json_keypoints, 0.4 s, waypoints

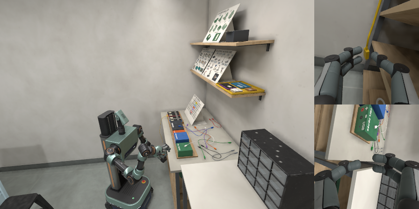R 602 -155 983, 46 73 -51, 33 40 86, 21, tips 0 -19 129, 12 19 131, -12 19 131. L 185 668 344, -40 91 -5, 90 41 18, 18, tips 0 18 146, 12 -17 147, -12 -17 146. Base. Camera 1019 -1140 1800, -41 84 -35, 91 41 -8
{"right": {"points": [547.3, -241.8, 1044.9, 595.4, -162.8, 965.7, 608.8, -146.4, 1000.9], "thumb": [0.0, -19.5, 129.4], "index": [11.5, 18.8, 130.9], "middle": [-11.5, 18.6, 130.7]}, "left": {"points": [233.0, 558.0, 351.0, 201.6, 675.4, 347.9, 167.6, 660.0, 341.0], "thumb": [0.0, 18.2, 145.6], "index": [11.5, -17.0, 146.6], "middle": [-11.5, -16.7, 146.3]}, "base": [0.0, 0.0, 0.000]}

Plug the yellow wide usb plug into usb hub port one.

{"right": {"points": [547.5, -241.9, 1044.6, 595.6, -162.9, 965.5, 609.0, -146.5, 1000.7], "thumb": [0.0, -19.3, 129.5], "index": [11.5, 18.8, 130.4], "middle": [-11.5, 18.4, 130.5]}, "left": {"points": [226.4, 572.2, 349.4, 195.1, 689.5, 346.1, 161.3, 674.2, 339.2], "thumb": [0.0, 18.1, 145.6], "index": [11.5, -17.6, 147.0], "middle": [-11.5, -16.6, 146.4]}}
